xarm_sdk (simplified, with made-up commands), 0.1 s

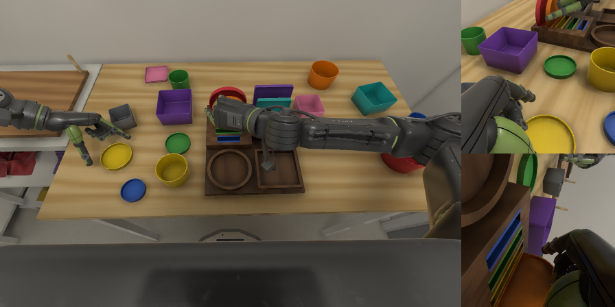R 472 3 73, 86 3 -52, -3 100 0, 72, tips 15 -12 123, 15 106 124, 6 44 74, -10 41 66, -22 39 59. L 367 325 46, -38 -39 -84, -69 72 -1, 69, tips 15 10 124, 15 -104 124, 6 -44 75, -10 -40 66, -22 -39 60. Base. Head -1 61. Camera 88 1 509, 49 -1 -87, -1 -100 0
right.set_servo_cartesian([471.9, 3.2, 73.4, -179.7, 59.0, -177.8])
right.set_gripper_position(639)
right.move_thumb(14.8, -12.3, 122.8)
right.move_index(15.3, 106.1, 123.6)
right.move_middle(6.0, 43.6, 73.9)
right.move_ring(-9.7, 40.7, 66.2)
right.move_little(-21.7, 39.4, 59.3)
left.set_servo_cartesian([366.7, 325.1, 46.4, -179.0, -33.1, -136.5])
left.set_gripper_position(611)
left.move_thumb(15.1, 10.4, 123.6)
left.move_index(15.5, -103.6, 124.5)
left.move_middle(6.0, -43.7, 74.7)
left.move_ring(-9.8, -40.0, 66.3)
left.move_little(-21.5, -39.2, 59.8)
base.move(0.0, 0.0, 0.0)
head.move(-0.8, 60.8)

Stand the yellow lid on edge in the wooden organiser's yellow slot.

right.set_servo_cartesian([472.1, 3.3, 73.3, -179.7, 59.0, -177.8])
right.set_gripper_position(642)
right.move_thumb(14.8, -12.3, 122.9)
right.move_index(15.3, 106.7, 123.7)
right.move_middle(6.0, 43.7, 73.9)
right.move_ring(-9.7, 40.7, 66.3)
right.move_little(-21.5, 39.4, 59.4)
left.set_servo_cartesian([365.5, 324.2, 26.0, -179.5, -32.9, -136.7])
left.set_gripper_position(615)
left.move_thumb(15.1, 11.1, 123.6)
left.move_index(15.5, -103.6, 124.4)
left.move_middle(6.0, -43.7, 75.0)
left.move_ring(-10.6, -40.0, 65.9)
left.move_little(-21.4, -39.2, 59.9)
base.move(-0.1, -0.1, 0.0)
head.move(-0.6, 60.8)
